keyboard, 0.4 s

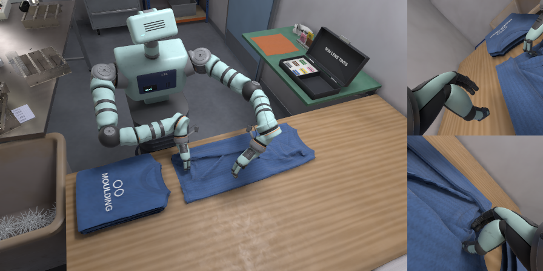R -50 965 666, 0 100 0, 18 0 -98, 33, tips 13 17 104, 17 63 105, 3 62 105. L 168 833 547, -8 99 -7, 71 11 70, 41, tips 13 -13 104, 18 -66 105, 4 -66 105. Base. Camera 985, 2 75 66, 100 -3 0

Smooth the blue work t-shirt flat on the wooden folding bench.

R> x12 thumb 0 2 0 index 0 -3 0 middle 0 -5 0 L> x1
